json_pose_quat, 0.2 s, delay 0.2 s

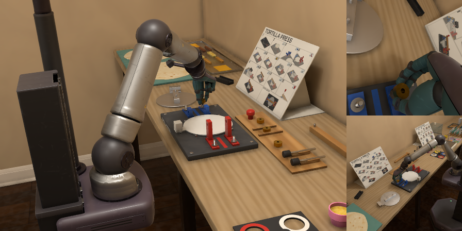R 474 487 61, 0 0 -100, 66 75 0, 20, tips 15 28 125, 24 62 126, 6 63 125, -10 43 56, -22 41 51. Base. Camera -15 -1067 682, 21 90 -39, 96 -26 -7
{"arm": {"position": [0.474, 0.487, 0.061], "rotation": [0.000, -0.351, -0.936, 0.002], "gripper": 0.020, "thumb": [0.015, 0.028, 0.125], "index": [0.024, 0.062, 0.126], "middle": [0.006, 0.063, 0.125], "ring": [-0.010, 0.043, 0.056], "little": [-0.022, 0.041, 0.051]}, "base": [0.000, 0.000, 0.000]}

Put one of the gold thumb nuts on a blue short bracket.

{"arm": {"position": [0.474, 0.487, 0.049], "gripper": 0.005, "thumb": [0.017, 0.039, 0.122], "index": [0.023, 0.057, 0.124], "middle": [0.006, 0.059, 0.123], "ring": [-0.010, 0.043, 0.055], "little": [-0.021, 0.041, 0.051]}}
